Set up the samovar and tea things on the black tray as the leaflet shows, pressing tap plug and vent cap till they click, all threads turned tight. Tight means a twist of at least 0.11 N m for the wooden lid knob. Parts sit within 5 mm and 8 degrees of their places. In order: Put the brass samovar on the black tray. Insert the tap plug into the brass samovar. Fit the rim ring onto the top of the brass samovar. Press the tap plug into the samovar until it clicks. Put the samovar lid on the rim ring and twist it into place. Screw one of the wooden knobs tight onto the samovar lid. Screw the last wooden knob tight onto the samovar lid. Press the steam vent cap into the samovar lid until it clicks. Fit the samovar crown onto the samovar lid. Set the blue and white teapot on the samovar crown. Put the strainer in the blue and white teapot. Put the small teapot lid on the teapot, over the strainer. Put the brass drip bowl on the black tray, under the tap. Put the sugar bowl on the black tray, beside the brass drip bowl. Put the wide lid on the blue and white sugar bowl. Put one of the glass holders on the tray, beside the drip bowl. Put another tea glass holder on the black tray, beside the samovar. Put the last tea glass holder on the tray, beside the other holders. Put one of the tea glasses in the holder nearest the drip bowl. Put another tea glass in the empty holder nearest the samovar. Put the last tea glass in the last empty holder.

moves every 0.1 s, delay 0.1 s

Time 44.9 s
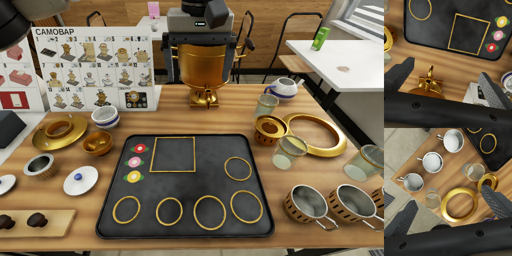C546 R596540295479598507417479552110e628511227 L503548334500600500400500500110e440507301 E500546

R494517515493525512500e505532515
R489516518492523512500e503528520
R485515520490522510500e500527525
R481513521490520508500e498522528 Le501498500
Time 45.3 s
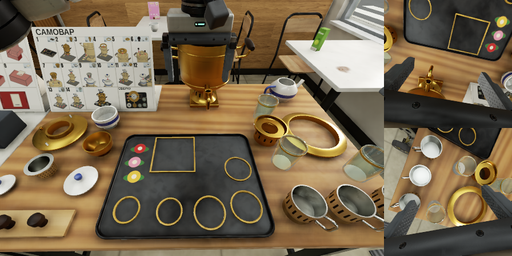C546 R594547302464593508446473580110e630524233 L503548334500600500400500499110e440507301 E500546

R478510522490518507500e497516530
R477507522490517504500e495511532
R476505520489515502500e494507530
R477502518491513501500e492503530
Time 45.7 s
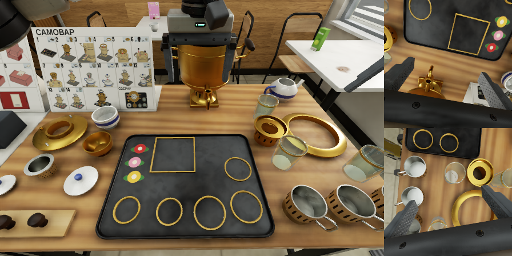C546 R585552311457590505473482595110e628532246 L503548334500600500400500500110e440506301 E500546

R478501517492512499500e492499527
R481500514493511498500e492495524
R484499512495509497500e493495519
R487499509496507498500e494497515
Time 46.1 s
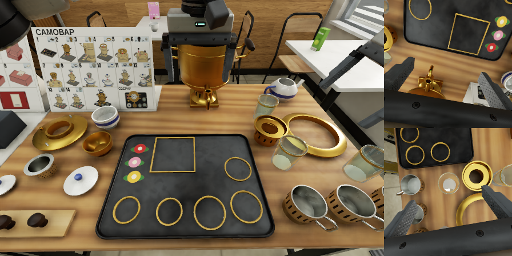C546 R576552318459591500491495599110e625532257 L503548334500600500400500500110e440506301 E500546

R490499507497505498500e495496512
R494499504498504498500e497496507
R497499502
hold
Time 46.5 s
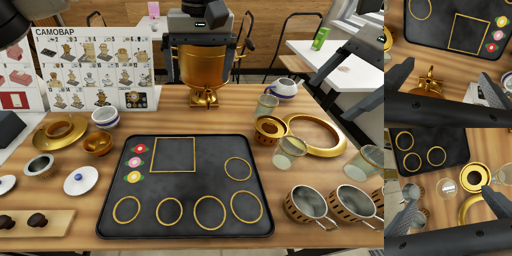C546 R571552321462592499499500600110e623531263 L503548334500600500400500500110e440506301 E500546

hold
R496495513501507502460 L499498503498491500460
R491490528501515504460 L498495506496481500460
R486485542501522505460 L496493510495474499460
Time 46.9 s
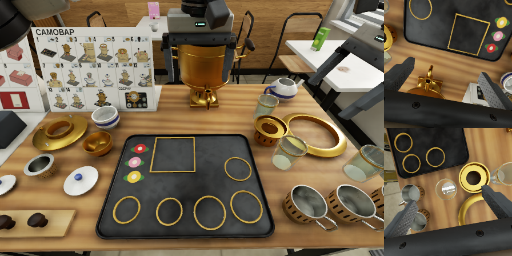C546 R571551323461592501503500600103e622530264 L503548335500600499400500495096e441506301 E500546

R484483550501527506478 L495492512494470498480
R482482553502530506500 L495492513494468497500
R482484553503530506500 L495492514494468497500
R482484553504530505500 L494493516495468496500
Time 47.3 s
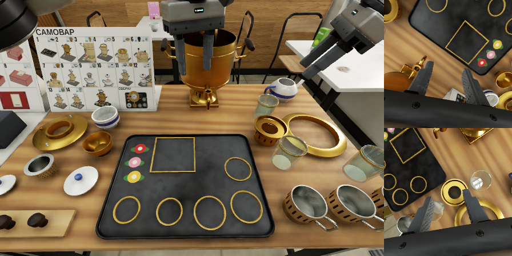C546 R564545343457589518539500592050e615529275 L501545339505600491411500454050e443506301 E500546

R483485554504531505500 L494493517495468496500
R483485553505531504500 L493494519496468495500
R483486551505530504500 L493494519496468495500
R484488549505530503500 L492494520497468494500
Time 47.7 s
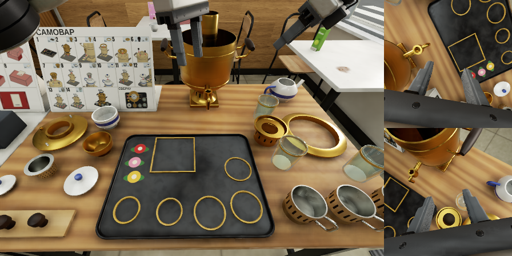C546 R557538365464584540575501566050e605525286 L499542346516598489442500418050e443506301 E500546

R486490546506531502500 L492494521498468494500
R489496542506531501500 L491495523499468494500
R492502536506530501500 L490495523500468494500
R496507526505524501500 L490496524500468494500
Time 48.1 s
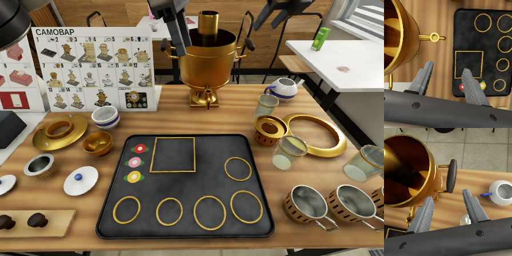C546 R551534385483580558596500528050e591521295 L495539355528596496486500401050e440507301 E500546

R499509516504518500500 L490496524501468494500
R501507507502510500500 L489496525502468494500
L488496525503468494500
L487495526503468494500
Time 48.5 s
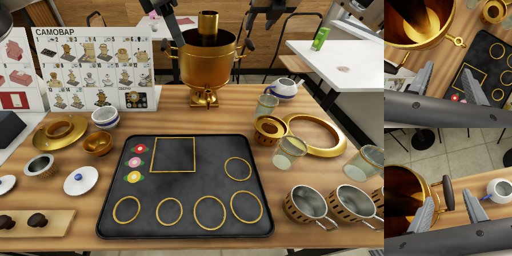C546 R550537392499576564600500501050e584520299 L491538366535593512533500406050e434506300 E500546

L487495526504468494500
L487496527505467495500
L486496526506467495500
L486497525507468496500
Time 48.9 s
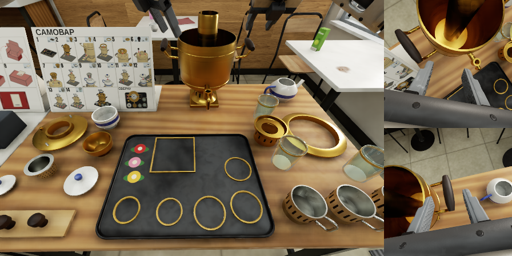C546 R550537392499576565600500501050e584520299 L485536377532589534573500431050e430505299 E500546

L486498525508468496500
L488501523508469497500e506492497
Re501497499 L489504520509470497500
L492505515508474498500
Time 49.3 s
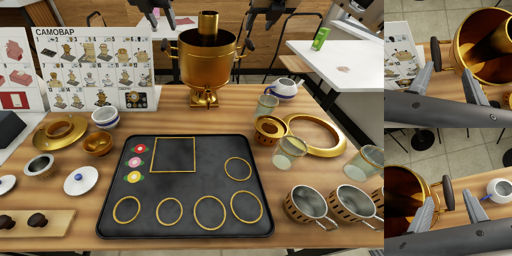C546 R550537392499576565600500501050e585520298 L479535387516583554596500472050e431503299 E500546

L495506510506481499500
L498504505504490500500
hold
hold
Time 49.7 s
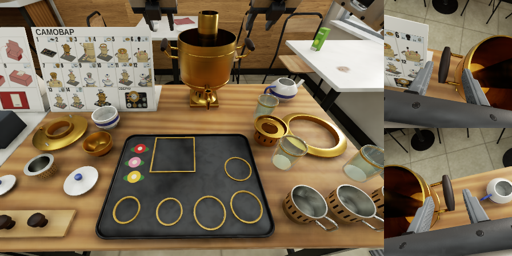C546 R550537392499576564600500501050e585519298 L477537392500577564600500500050e434502299 E500546

hold
R499510506 L499510504500499500500
R498520512 L498520509
R498528515499500499500 L498528513499499500500
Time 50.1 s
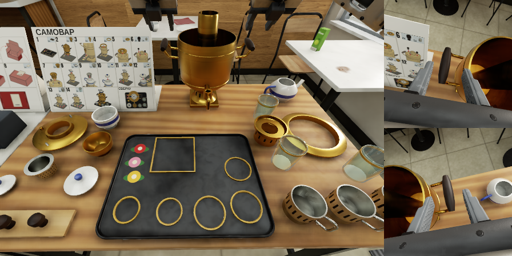C546 R550538393499576565600501501050e584520299 L476538393500576565600500501050e434502299 E500546

R499529515 L499528514
R499525512 L499525512
R500521510 L499520509
R500515507 L500514506
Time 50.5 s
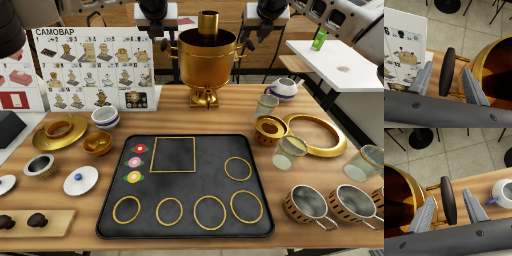C546 R549550399500577564600500501050e580524301 L476550398499577564600500502050e438509302 E500546

R500511505 L500510505
R500505502
hold
hold
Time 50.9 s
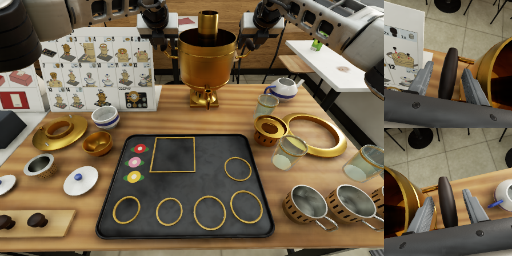C546 R549555401500577564600500501050e578527301 L476555400499577564600500501050e440512303 E500546

R500500500500500500463 L500500500500500500463
hold
hold
hold
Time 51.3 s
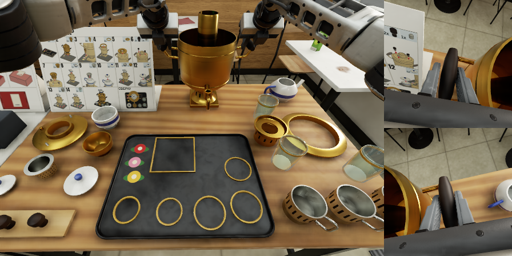C546 R549555401500577564600500501023e578527301 L476555400499577564600500501023e440512303 E500546

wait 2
R500493498 L498493498
R499487494 L497487494
R496481487 L495481487
R493476480 L492476480
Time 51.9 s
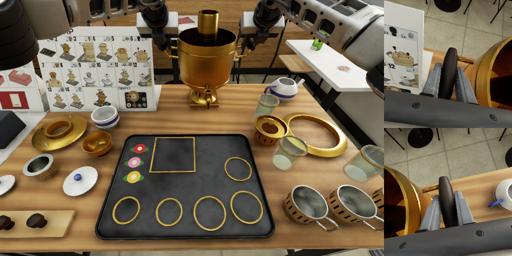C546 R548554400500578563600500501024e578526300 L476554399499578563600500501024e438511301 E500546

R490475470 L489475470
R488480464 L487480464
R486484459 L485484460
R485487457 L484487458501500500500
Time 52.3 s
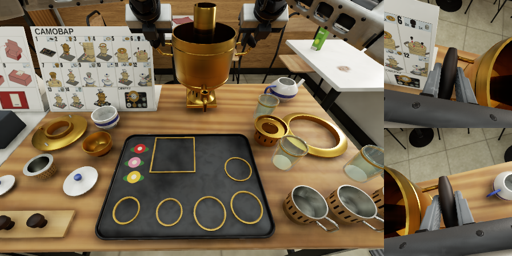C546 R545548389500577563600499501024e586524298 L472548388499577563600500502024e426504297 E500546

R485490457 L484489457
R485491457 L485490456e467487477
R485492456 L485491456e470488476
R485492456 L485492457e471492476
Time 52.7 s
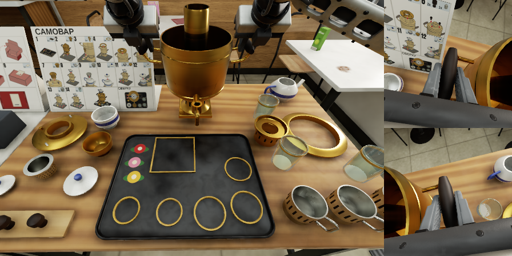C546 R538546372500577563600500500024e593524294 L465546371499577563600500502024e411498289 E500546

R485494457 L485494457e471495476
R485495457 L485495457e472498476
R485497457 L485496457e473500475
R485498457 L485497457e475502475
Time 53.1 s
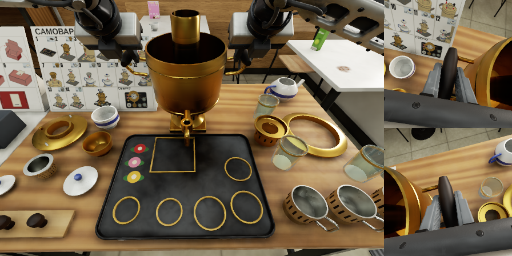C546 R532546354500577564600500500024e596524292 L459546353499577563600500502024e399496279 E500546

R485499458 L485498459e477503475
R486499460 L486499461e479505476
R488500465 L488500466e482507479
R491500472 L490500472e485507482
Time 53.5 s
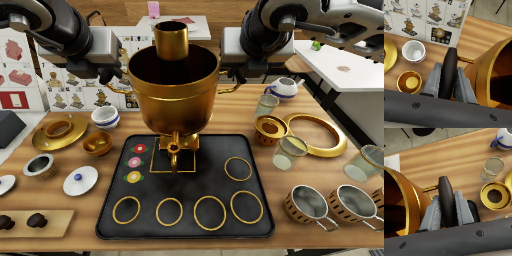C546 R526547337500577564600500500024e595523293 L453547336499577563600500502024e389498269 E500546

R493499479e497495502 L493499480e490505487
R496498485e498492500 L495497486e494503491
R498497492e500494500 L498496493e497501495
Re500497499 L499496497e499500498
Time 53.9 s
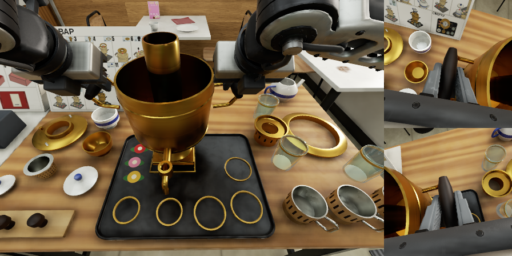C546 R522549328500577564600500500024e593522294 L450549327499578563600500502024e384501263 E500546

Le500499499
hold
R500496498
R500499498500500500500 L500498499500500500500
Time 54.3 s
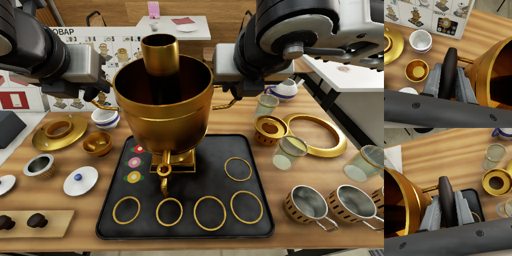C546 R522549328500577564600500501024e593522294 L450549326499577563600500502024e384501263 E500546

R500502498499500500500 L499501499499500500500
R500503498499500500500 L500503499
R500503498 L500503499500500500500
R500503498 L500502499
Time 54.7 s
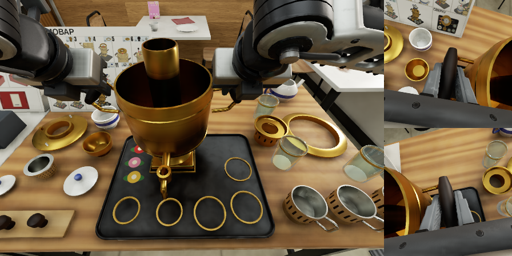C546 R522552328500578562600500500024e593523294 L449552326499578562600500501024e384502264 E500546

R500503498 L500502499
R500501498 L500501499
R500500498 L500500498
R500499498 L500499498
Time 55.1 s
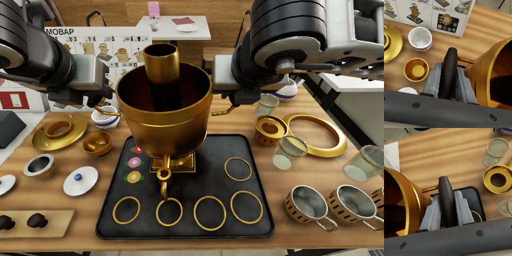C546 R522554328500578563600500500024e593524294 L449554326499578562600500501024e384503264 E500546

hold
hold
R500497498 L500497498
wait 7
R500499499500500500522 L500499499500500500522
hold
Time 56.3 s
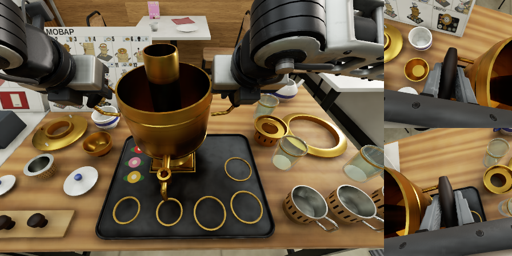C546 R522554328500578563600500500024e593524294 L449554326499578562600500501024e383503264 E500546

hold
hold
R500500499 L500499498
R501492495499497500500 L500491494498501500500
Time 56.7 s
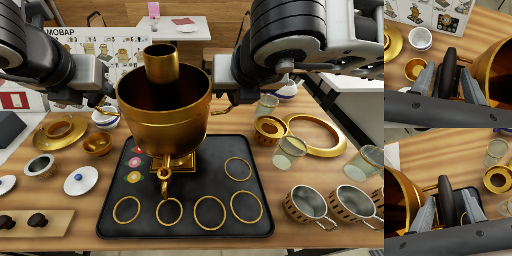C546 R522553328500578563600500500046e593524295 L449553326499578562600500501046e383503264 E500546

R503483491498494500500 L498482489496502500500
R508476490496490500500 L492475483494502500500
R515475492495487499500 L484474478492502500500
R526482497494485499500 L472480473489501501500
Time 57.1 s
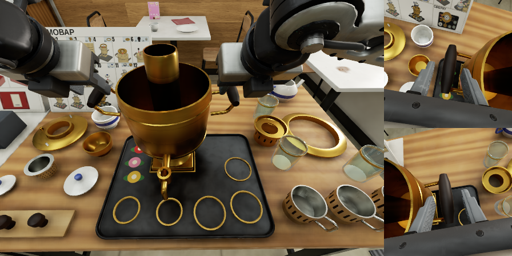C546 R523547325495580560600500509046e596521292 L448547322501581558600500499046e382502260 E500546

R536492502493484499506 L461489469487499501519
R545505507492484498500 L452499466487498500500
R550515510492485497500 L446506465489498500500
R552523510492487497500 L444512465490498500500
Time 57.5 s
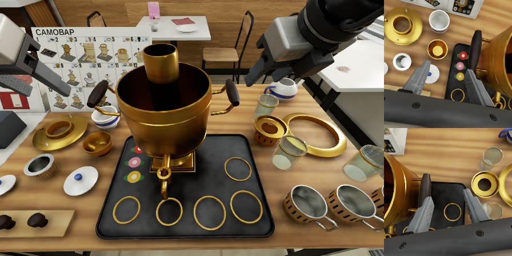C546 R538543325484585549595500531052e611524280 L433541309500590544600500499065e374510247 E500546

R552528509493489497500 L445516465491498501500
R550533507493490496500 L446521466493499501500
R547536506494491496500 L447524466493499501500
R544540504494491496500 L449527466493499501500e509541456
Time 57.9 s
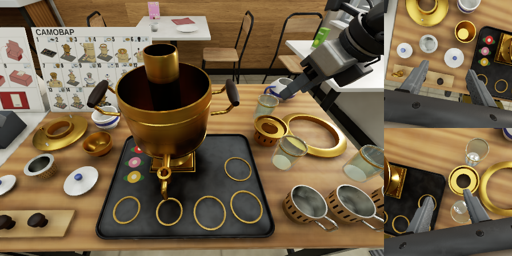C546 R560555329480591536588500547052e622530265 L410547295500594534600499501065e370532229 E500546

R543543503495491496500 L450530467494499501500e513528449
R539546500495491496500 L451534469495499501500e517513444
R534547498496490497500 L454537471495500501500e518499445
R529547497497490497500 L459542475e520492449
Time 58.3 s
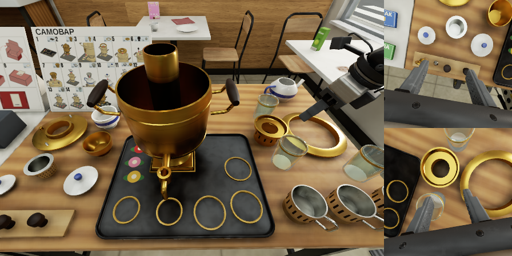C546 R578573330481595526581500558052e626533255 L389560281500597526600499502065e375545207 E500546

R524544496497490497500 L466545481500500501500
R517536496498491498500 L478541490502500501500
R511528497499493498500 L489532497502500501500
R506515499 L496517501
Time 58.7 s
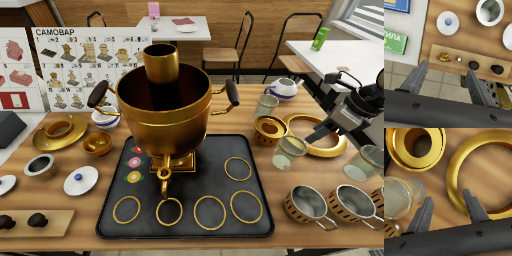C546 R588592329481596519572501569052e626536252 L375578273500597525600500501065e383544191 E500546

L499506500501500500500
hold
hold
hold
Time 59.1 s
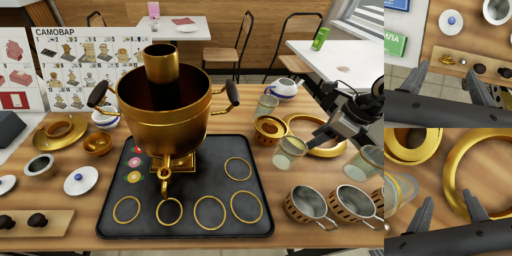C546 R590596328482597518570500572052e626536252 L374582273500597526600500501065e384545189 E500546

L500502501
L499512503e500503501
L498523505e499503504
L499527506e499503503
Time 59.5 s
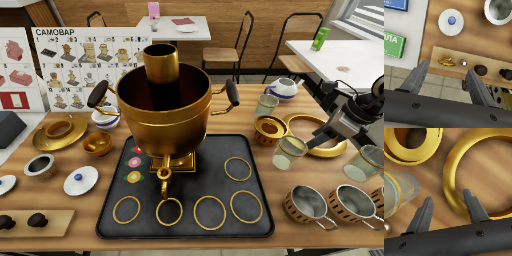C546 R590595328482597518570500571052e626536252 L374586274500597526600500501065e384545189 E500546

L500526505e499501503
L500520503500500500500e499500503
L500514502500500500464e500502501
R500501499499500500500 L500507501e500501501
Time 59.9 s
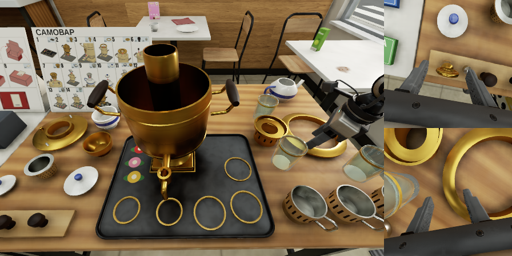C546 R590595328482597518570500571052e626536252 L374596276500597526600500501065e384546190 E500546

hold
R500500500
L500499500
L500493500
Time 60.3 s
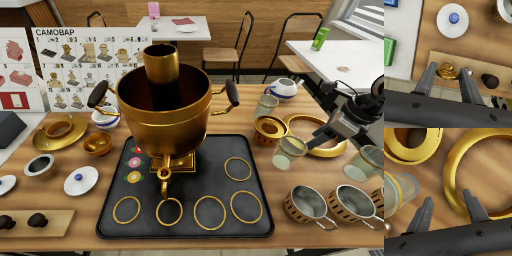C546 R590596328482597517570500571052e626536252 L374597276500597526600500501039e384546190 E500546

L501485500
L502475501500501500500
L506468502499502500500e495498507
L518462507499503500500e492499511
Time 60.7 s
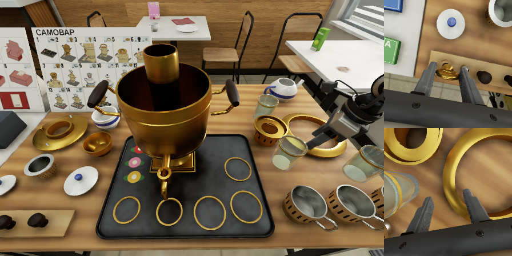C546 R590596328482597518570500571052e626536252 L374589276500597526600500500039e383545191 E500546

L531459512500504500500e488494519
L542462515500503500500e485491525
R500500500 L549468516500502499500e484490533
L553473517500502499500e483486539
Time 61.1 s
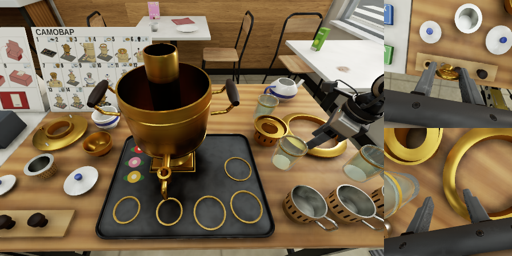C546 R589595328482597518570500571052e626537252 L388573281501597526600501496039e378543198 E500546

L555477517e482481543
L556479516e484479550
L557481514
L558483512
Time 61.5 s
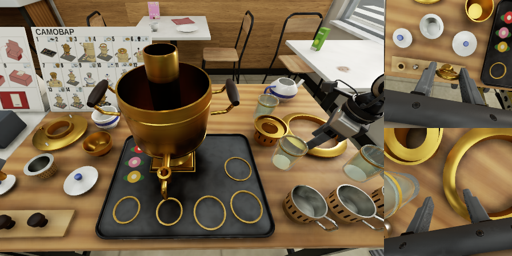C546 R589595328482597517570500571052e626536252 L412563288501597525600500494039e371535217 E500546

L559485510
L560487509
L561489507
L562492505e530461568
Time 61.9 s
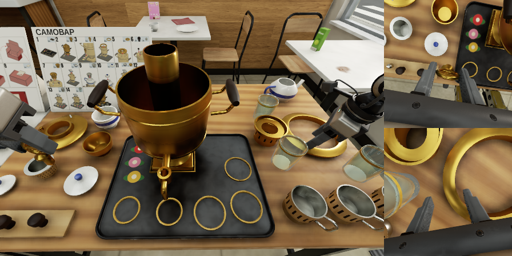C546 R589595328482597518570500571052e626536252 L437557292501597525600500494039e371521244 E500546

L562494502e540460563
L562498500500499499500
L562503497500498499500
L560508496500497499500
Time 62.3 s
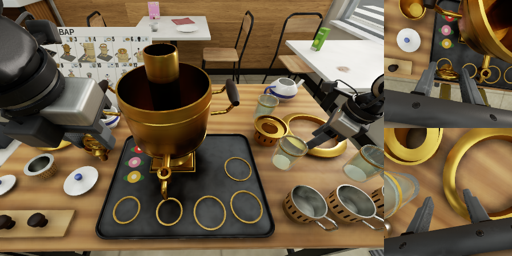C546 R589595328482597518570500571052e626536252 L463555292501597525600501495039e387505272 E500546

L555512495500496499500
L543514496500497499500e550489527
L531513498500497499500
L516507500
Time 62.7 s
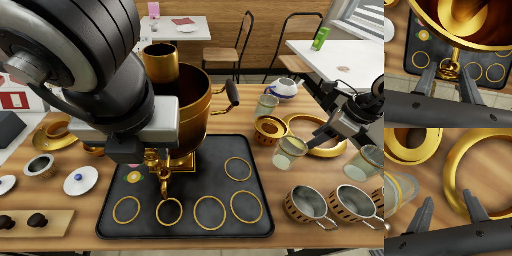C546 R589595328482597518570500571052e626536252 L483560290499597525600501500039e411498289 E500546

hold
hold
hold
R499510503 L501507501501500500500
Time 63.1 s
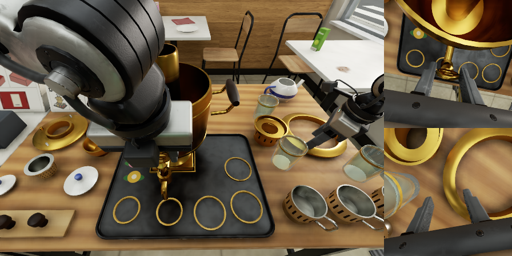C546 R589595328482597518570500571052e626536252 L486561290500597525600500501039e416497292 E500546

R498520507501500500500 L502514501502500499500
R497523506 L501516500
R497520503 L500514499
R498515502 L500511500
